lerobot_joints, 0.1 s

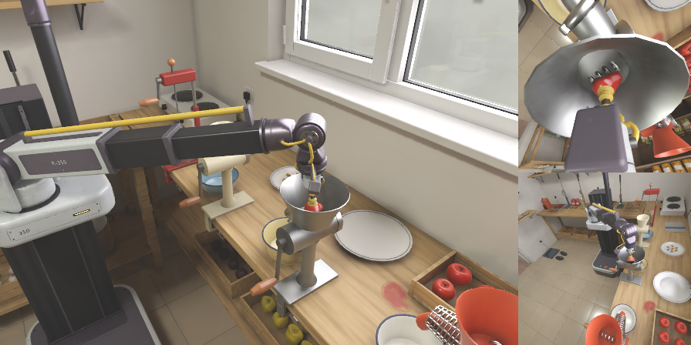R joints -44 101 153 197 0 -95 -112, 650 578 1139, 7 7 -100, 40 91 9, 0. Torso joints 674. Camera 1165 73 1669, -70 48 -53, 56 83 -1
{"j1.pos": -43.9, "j2.pos": 100.9, "j3.pos": 152.8, "j4.pos": 197.2, "j5.pos": 0.0, "j6.pos": -95.5, "j7.pos": -112.1, "grip.pos": 0, "t1.pos": 674.3}

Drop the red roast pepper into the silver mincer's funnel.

{"j1.pos": -43.9, "j2.pos": 99.8, "j3.pos": 155.0, "j4.pos": 199.2, "j5.pos": 0.1, "j6.pos": -96.4, "j7.pos": -112.1, "grip.pos": 0, "t1.pos": 674.3}
